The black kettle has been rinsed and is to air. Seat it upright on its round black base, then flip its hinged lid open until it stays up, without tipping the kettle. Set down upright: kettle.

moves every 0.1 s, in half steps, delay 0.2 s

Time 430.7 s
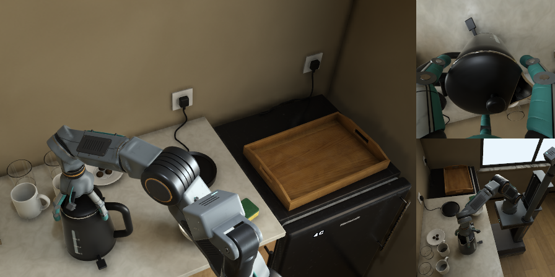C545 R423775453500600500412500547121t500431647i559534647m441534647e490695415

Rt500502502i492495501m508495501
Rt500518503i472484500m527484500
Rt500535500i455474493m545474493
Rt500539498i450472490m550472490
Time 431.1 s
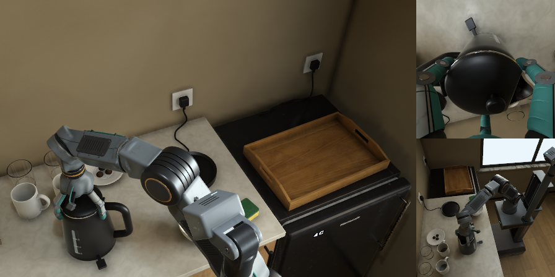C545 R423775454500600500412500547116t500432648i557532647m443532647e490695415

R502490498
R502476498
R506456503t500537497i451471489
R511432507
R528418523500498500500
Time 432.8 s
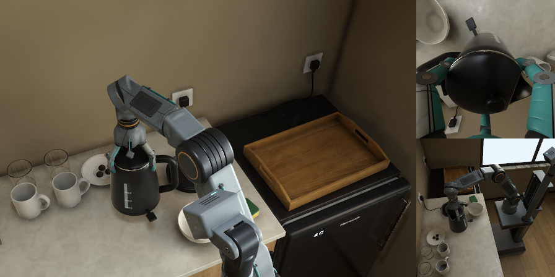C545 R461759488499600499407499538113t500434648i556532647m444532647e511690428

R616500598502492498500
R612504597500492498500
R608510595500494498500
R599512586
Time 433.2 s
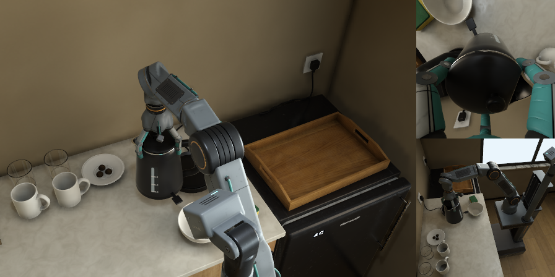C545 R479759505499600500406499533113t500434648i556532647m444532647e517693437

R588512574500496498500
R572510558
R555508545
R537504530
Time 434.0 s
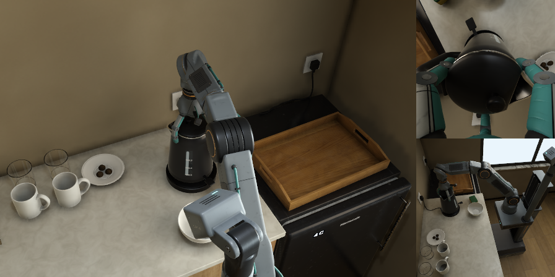C545 R499764524499600499405500530113t500434648i556532647m444532647e523700449

hold
hold
R502492498500500498500t500536497i450470489m549472489
hold
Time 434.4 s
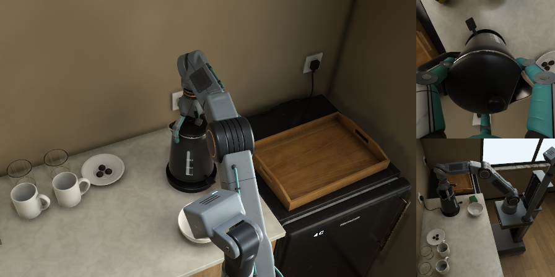C545 R500764524500600500405500530113t500434648i556532647m444532647e524700449

hold
hold
R500492496
hold
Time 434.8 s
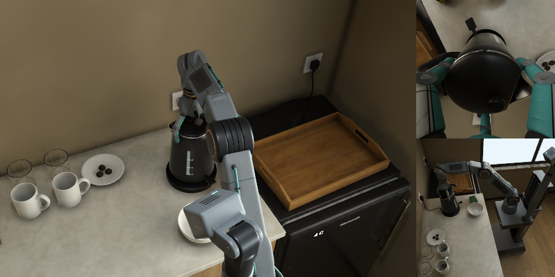C545 R500764524500600500405500530113t500434648i556532647m444531647e523700449

R501492494
R499492494
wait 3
R502492496
hold
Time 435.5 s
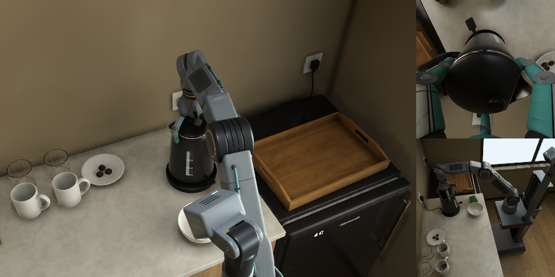C545 R499764523500600500405500530113t500434648i556532647m444531647e523700449

hold
R502500496500500498500
R502508498500500496500
R500516498
R500520498
R500520498
R502518496
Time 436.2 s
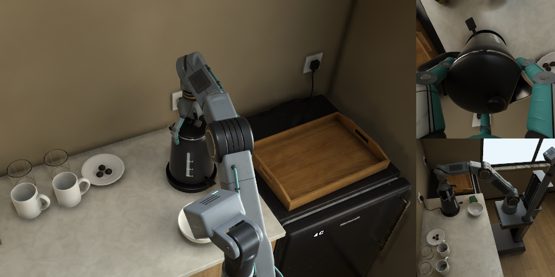C545 R499766524501600500405501530113t500434648i556532647m444531647e523700449

R502512498502500498500
R502506498
R502500498
hold
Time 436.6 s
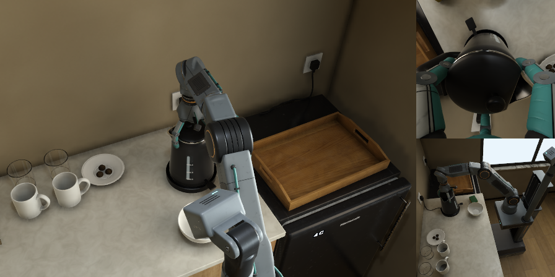C545 R499770524501600500405501530113t500434648i556532647m444531647e523700449

hold
hold
R500498498500500500500t500521501i469481498m531483498
R500496498t500504501i495497501m505497501
R500488498t500498500i501501500m499501500
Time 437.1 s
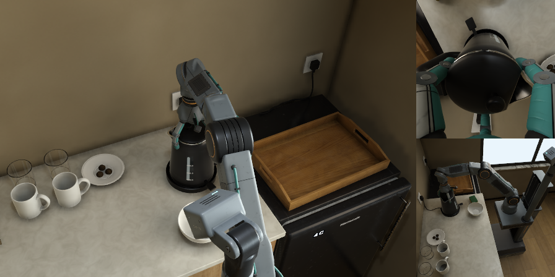C545 R500771524501600500405501530114t500433648i556531647m444531647e523700449

R500474496t500497500i503502500m497502500
R500448496t500493499i506504500m494504500
R500428496500500500500t500491499i509506500m490506500
R489428495498500502500t500494499i506504500m493505500
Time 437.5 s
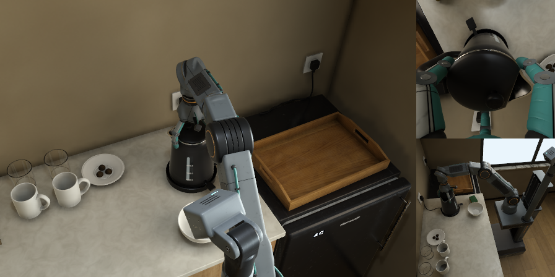C545 R499767523501600501405500530122t500429648i560534647m441533647e523700448

R479440494t500498500
R479462494t500501500
hold
hold
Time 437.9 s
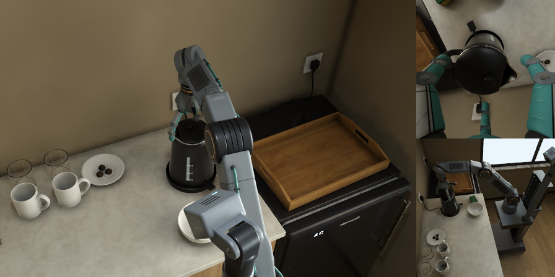C545 R497758523500600500405500530137t500423647i566538647m434538647e522700449

hold
R500498498
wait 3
R502498500
hold
hold
R502498500
hold
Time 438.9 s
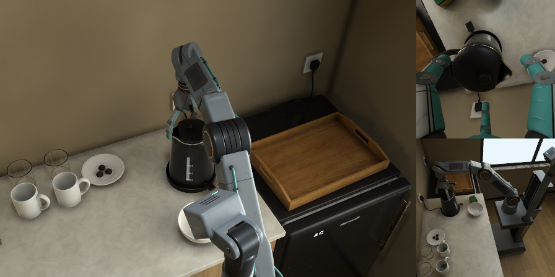C545 R496757523500600500405500530136t500424647i566538647m434538647e522701449

hold
Rt500507500i493497500m505497500
Rt500520503i481490503m516491503
Rt500531505i478488504m522487504
Rt500529502i478487501m522487502
Rt500521499i479488499m521488500
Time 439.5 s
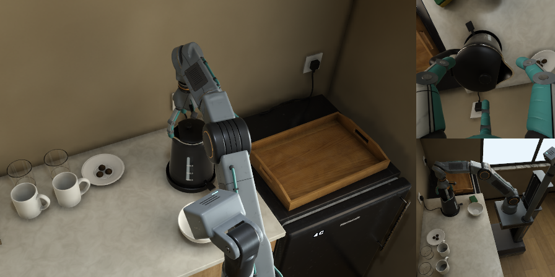C545 R496757523500600500405500530103t500442650i552530649m446531650e522701449

Rt500511498i484491498m515491498
Rt500509496i489493497m512493497
Rt500506497m508496497
hold
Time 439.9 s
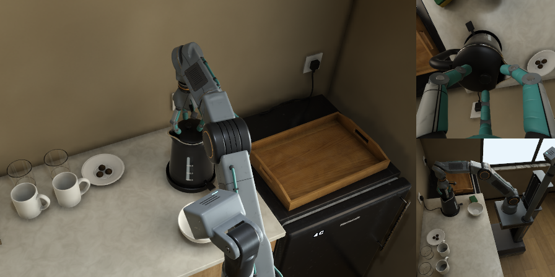C545 R496757523500600500405500530056t500464649i531518648m468518649e522701449

Rm502499499
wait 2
R502510500t500511500i490495500m511494500
R502518502
R502520502t500512500i490494500m511493500
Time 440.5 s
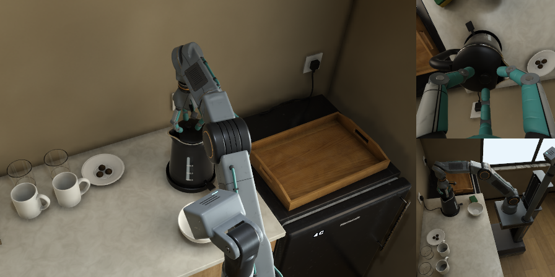C545 R496757523500600500405500530048t500468646i528516646m472516647e522701449

Rt500507500i493496500m504497499
Rt500503499i495497498m505497498
Rt500508497i491495496m510494495
Rt500511495i487493493m515492493
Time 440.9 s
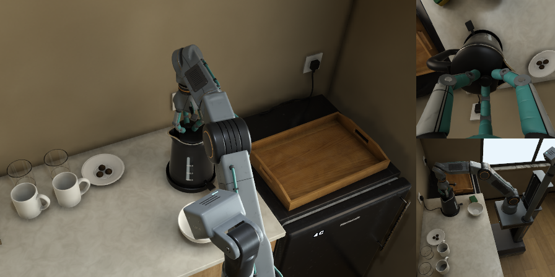C545 R497759523500600500405500530022t500481647i517510647m483510647e522701449

hold
R500498500500500504500m512493494
R502496500499500508500
R504492500499500512500
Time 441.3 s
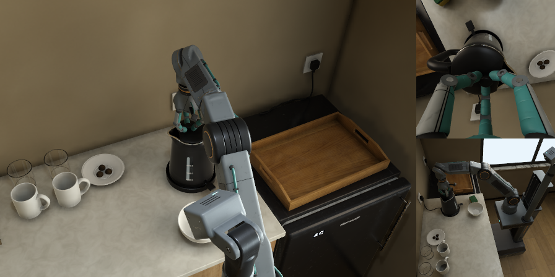C545 R497759523500600500405500530015t500484645i514508645m487508645e522701449

R504490500500500516500
R506484501500500522500
R508484501497500526500
R508488501498500520500
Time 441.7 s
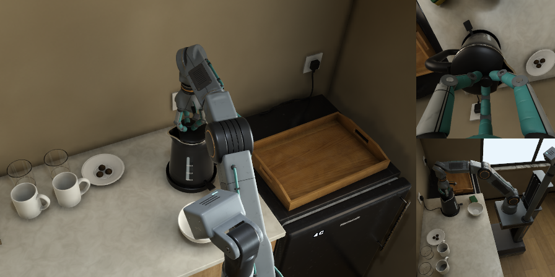C545 R497758523493600499405494530015t500484645i514508645m487508646e524700449

hold
hold
hold
hold
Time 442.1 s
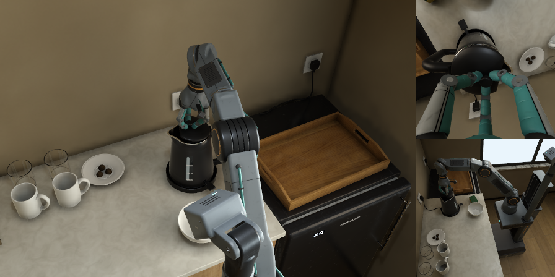C545 R498757523485599498406487530015t500484645i514508645m487508645e527699449

R504496500499500510500
R508490501498500520500
R514484502496500532500
R518478502495500540500
R522476502495500546500
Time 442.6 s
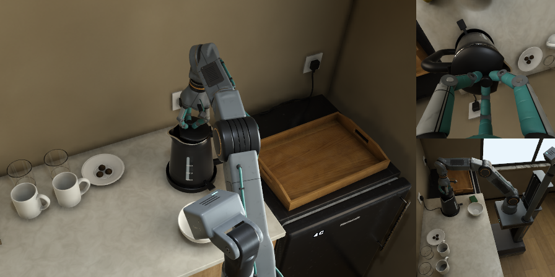C545 R498756523480598497407482531015t500485644i514508645m487508646e529699449

R524476503495500548500
R526478503494500550500
R528480503494500550500t500506498i489493494m512493493
R530482503494500550500
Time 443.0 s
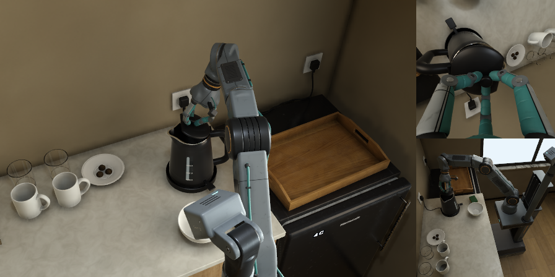C545 R500752524458591494413462531015t500485644i514508645m487508645e537698449

R530484503494500550500
R532486504494500550500
R532488504494500550500
R532490504494500550500
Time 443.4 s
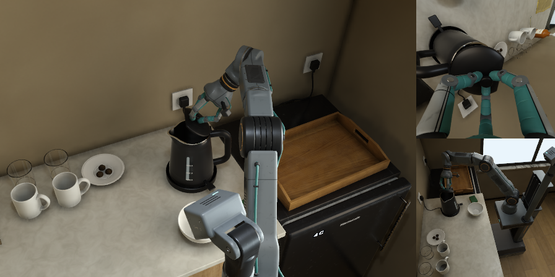C545 R504749524436576492426442533015t500485645i514508645m487508645e545699451

R532492504494500550500
R534494504494500550500
R534496504494500550500
R534498504494500550500
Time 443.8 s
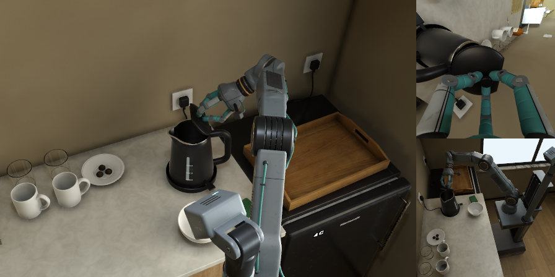C545 R509747525418557490443425535015t500485645i514508645m487508645e552703454

R532500504494500550500
R530502503495500548500
R528504503495500544500
R522504502496500536500
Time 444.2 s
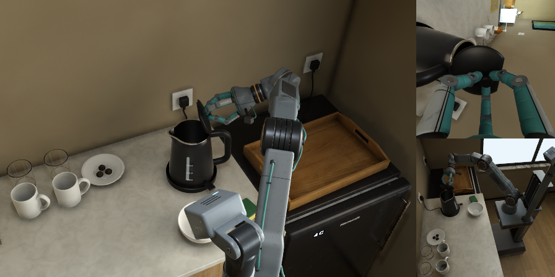C545 R514746525406533488465414538014t500485645i514508645m487508645e558708458

R516504500497500526500
R508502499498500516500
hold
hold
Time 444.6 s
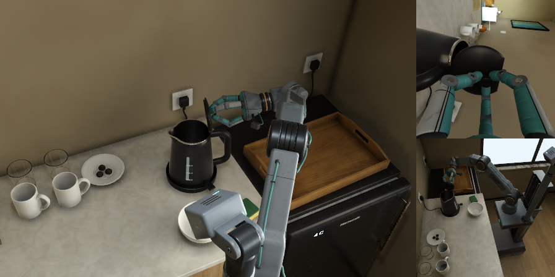C545 R517746526402515488481410540014t500485645i514508645m487508645e562712461

hold
Rt500504499i491495495m509493495
R504498498t500501500i497498499m503498499
R508498499t500499500i501500500m499501500
R514496500t500497500i503501500m497502500
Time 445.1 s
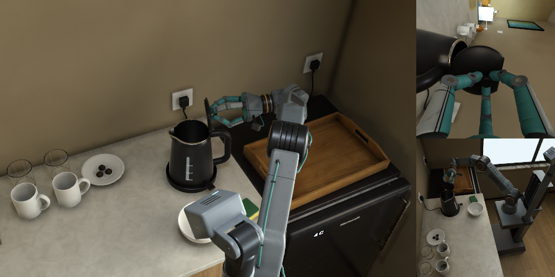C545 R518746526402514488482410540015t500485645i514508646m487508646e562713461

R528494503t500495500i504502500m496502500
R544490505t500481501i516509500m483509500
R564478507t500465500i528516499m470516499
R576466509t500462501i533520500m465519500
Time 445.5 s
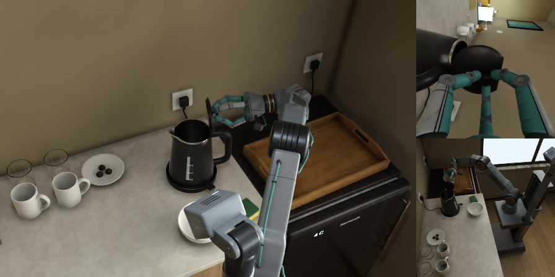C545 R521745526402513488483410540029t500477645i520511646m481512646e564714461

R578454507t500463500i534520500m466519500
R572450506t500468501i529517501m472516501
R558452505t500480501i521512500m479512500
R544460505t500490500
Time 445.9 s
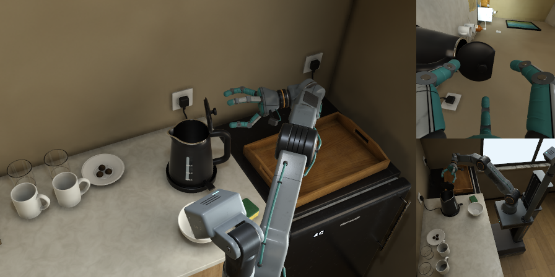C545 R533739528402513488483410540122t500430647i560535648m441534647e570717462

R526474503t500495499i504502499
hold
Rt500498500
hold
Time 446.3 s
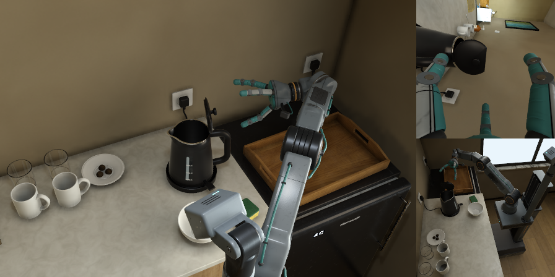C545 R539734529402513488483410540142t500418647i571541647m429541647e573720463

Rt500501500
hold
hold
hold
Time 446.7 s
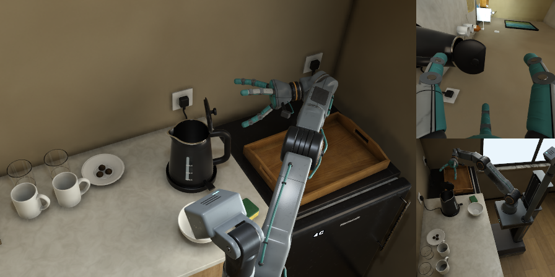C545 R539734529402513488483410540142t500418647i571541647m429541647e573720463

hold
hold
hold
hold
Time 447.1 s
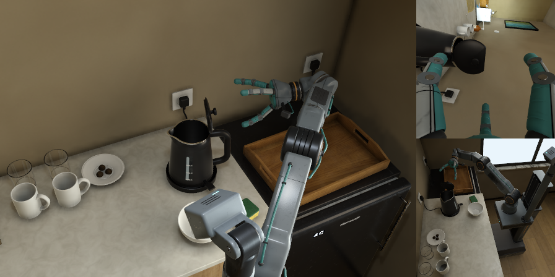C545 R539734529402513488483410540142t500418647i571541647m429541647e573720463

done
